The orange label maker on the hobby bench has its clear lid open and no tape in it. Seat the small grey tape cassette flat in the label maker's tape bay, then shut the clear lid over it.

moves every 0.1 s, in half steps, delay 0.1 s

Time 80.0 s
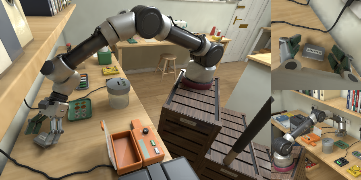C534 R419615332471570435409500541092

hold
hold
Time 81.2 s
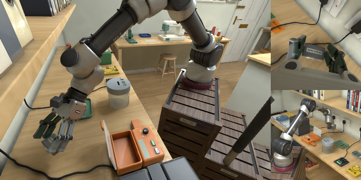C534 R444596315456568440419500559069

R597444470497516503500
R601446476496518505500
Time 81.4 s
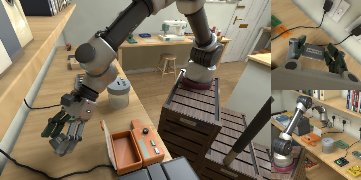C534 R453590312452566443423499564069

R604448484496518505500
R607452492497518503500
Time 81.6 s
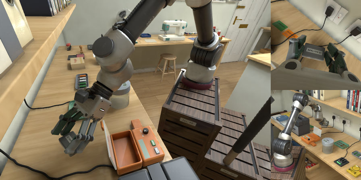C534 R463584310447565445427498569069

R608458499496520500500
R610472509496524500500
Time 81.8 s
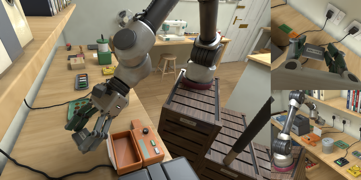C534 R474579309443564448432499573069

R610488520496528498500
R595520528498532495500
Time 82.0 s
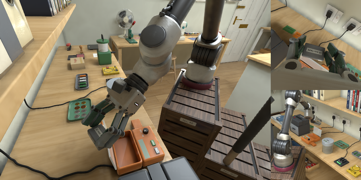C534 R485576310438563452439500579069

R575552534502536492500
R547584537503536488500
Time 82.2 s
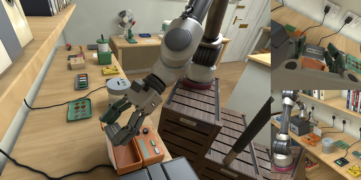C534 R494578314434564460448501586069

R526598538505532489500
R510594531506524492500
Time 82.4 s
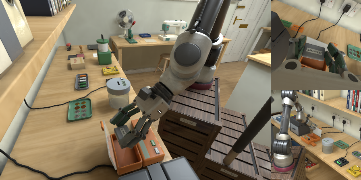C534 R499589319432567471462501592069

R505574522504514495500
R504546511502508496500
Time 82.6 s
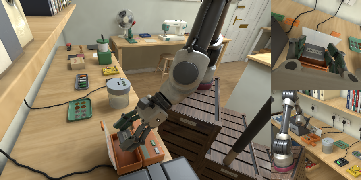C534 R499595321432569475466500594069

R502524505
hold
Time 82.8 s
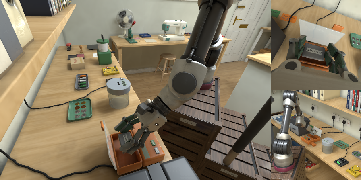C534 R499599322432569477469500595069

hold
hold
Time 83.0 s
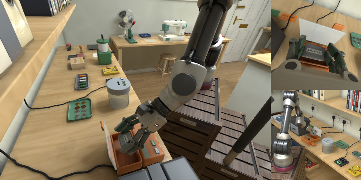C534 R499599322432570477469500595069

R495518502
R488534501502500501500
R488546501
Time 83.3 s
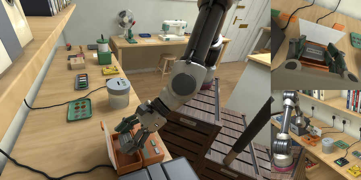C534 R499600322432570477469500595069

R496544500
R499542502
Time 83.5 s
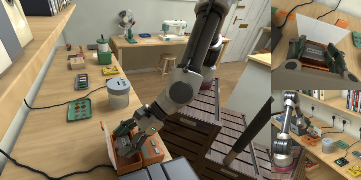C534 R497605322432570478469500595069

R501538503
R502530501
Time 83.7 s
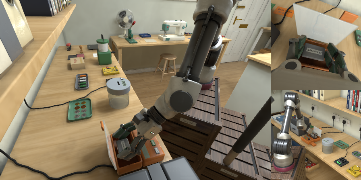C534 R497609322432570478469500595069

R502524501500500500511
hold
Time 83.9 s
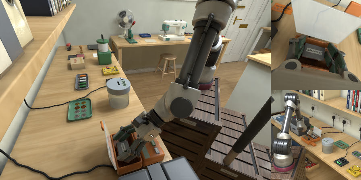C534 R497613322432569478469499595069

R502506501
hold
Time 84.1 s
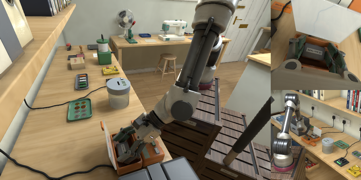C534 R497613322431569478469499595070

hold
hold
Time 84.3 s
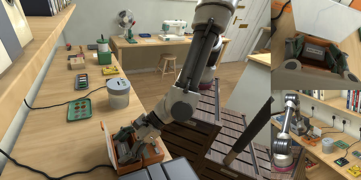C534 R497614322432569478469499595081

R502496501
R502468501
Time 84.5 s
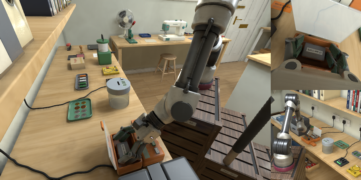C534 R497614322432570478469499595081

R500434500
R499406497499500502500
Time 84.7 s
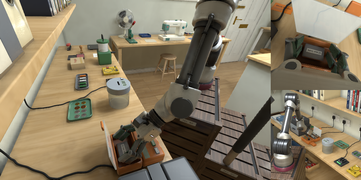C534 R497610322432569478469499595081

R498398495499500502460
R497406488
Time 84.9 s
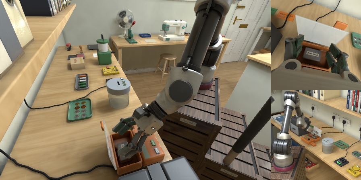C534 R497600322431569478469499595081

R494428484
R495460487
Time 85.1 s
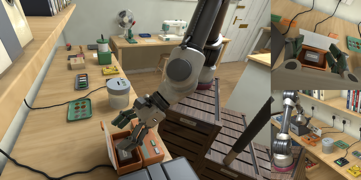C534 R496589320431569478469499595079

hold
hold
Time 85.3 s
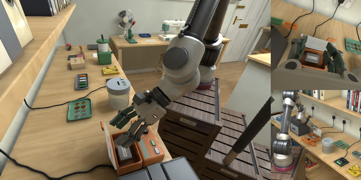C534 R496588319431569478469499595050

hold
R502500501
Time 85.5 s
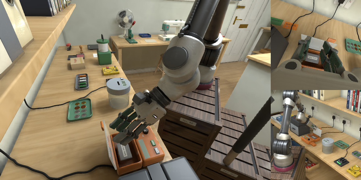C534 R496588319431569478469500595041

hold
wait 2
R484480492502500496500
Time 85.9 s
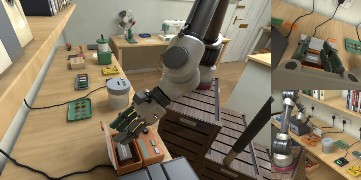C534 R496588319431569478469500595041

R464460483503500495500
R442456473502500490500
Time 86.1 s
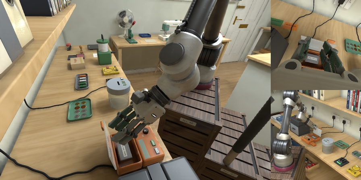C534 R493584318433571479469499595041

R431474468502500490500
R427498471502498490500
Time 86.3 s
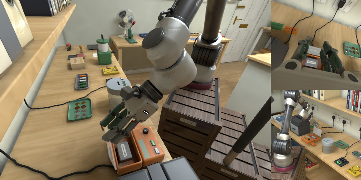C534 R486581314435574480469499595041

R438520476502498492500
R466538489501500494500
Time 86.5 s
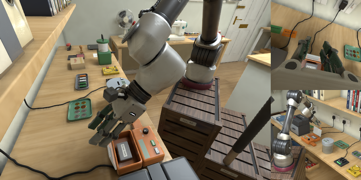C534 R481581312437575480469499595041

R496544498
R525532507
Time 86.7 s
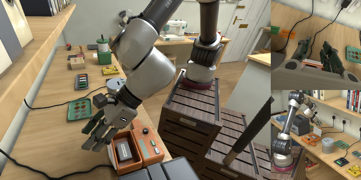C534 R478586311439577481469499595041

R543514511
R558506518
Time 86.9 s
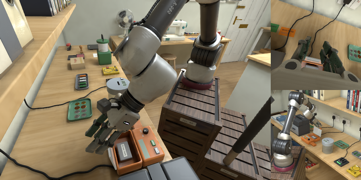C534 R481588312439577480469500595041

R566510519
R570524521
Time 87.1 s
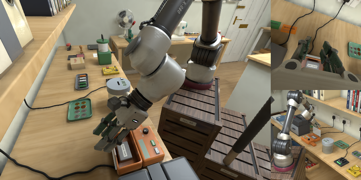C534 R487588314439576480469500595041

R566534519
R563542520
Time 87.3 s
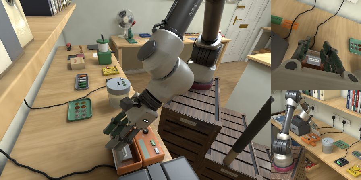C534 R495591316439576480469500595041

R558548518
R547550513501500498500
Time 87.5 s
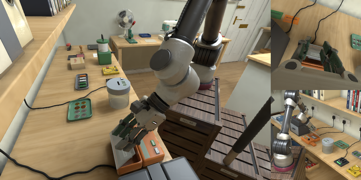C534 R499594318438576480469500595041

R533550509
R522542506
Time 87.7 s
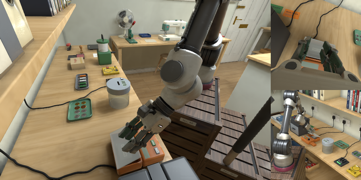C534 R504599319439577480468500595041

R514534504500500500500
R506528501
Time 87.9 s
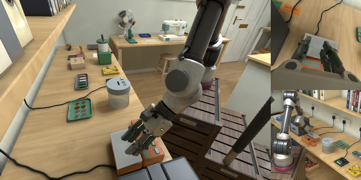C534 R505603320439576480468500595041

R504528502
R504526502
